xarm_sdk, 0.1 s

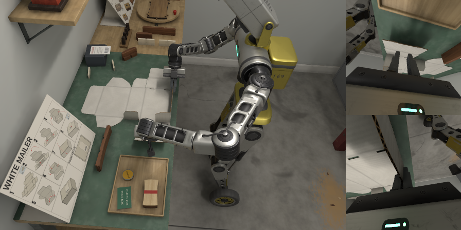R 380 -50 51, 1 46 -89, -100 1 0, 3. L 457 299 112, 0 -47 -88, 100 0 0, 20. Base. Camera 352 977 1082, 1 -64 -77, -100 -6 4
right.set_servo_cartesian([380.3, -49.6, 51.1, -179.9, 27.3, -90.6])
right.set_gripper_position(22)
left.set_servo_cartesian([456.9, 299.4, 112.0, 179.7, 28.0, 89.7])
left.set_gripper_position(158)
base.move(0.0, 0.0, 0.0)

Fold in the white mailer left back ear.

right.set_servo_cartesian([380.2, -49.9, 50.8, -180.2, 27.0, -90.7])
right.set_gripper_position(36)
left.set_servo_cartesian([433.3, 259.0, 122.9, 179.7, 27.4, 89.6])
left.set_gripper_position(198)
base.move(-0.1, 0.0, 0.0)
